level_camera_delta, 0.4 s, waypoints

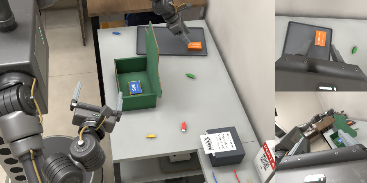R -102 749 606, 6 7 100, 96 27 -8, 110. L 245 1044 1183, 60 80 -6, -9 -1 -100, 63. Base. Camera 1120, 1 78 63, 100 -1 0

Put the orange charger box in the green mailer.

R499500500 L521503501501491500500 B500500500
